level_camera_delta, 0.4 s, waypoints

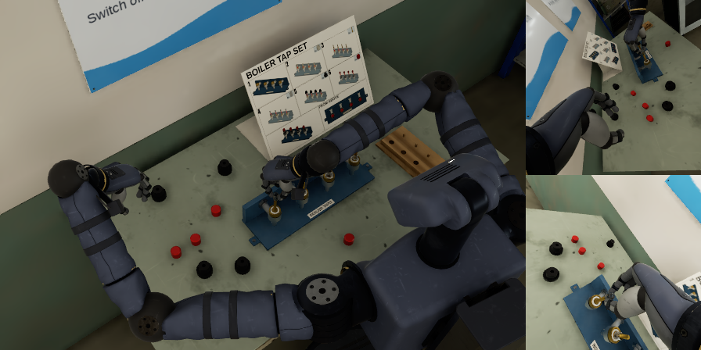R 36 1168 780, 0 100 0, -91 0 41, 3, tips 16 33 124, 16 57 126, 7 45 63, -10 42 56, -22 41 51. L -287 1045 676, 0 100 0, -62 0 -78, 35, tips 15 -22 124, 24 -72 125, 6 -72 126, -10 -40 66, -21 -39 59. Base. Camera 2139, 0 81 58, 100 0 0

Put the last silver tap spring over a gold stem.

R499504500500501500497t501511497i502488496m500500501r501500500l501499501 L500500500499499500499t500500500i500500500r500500499l500500499 B500500499
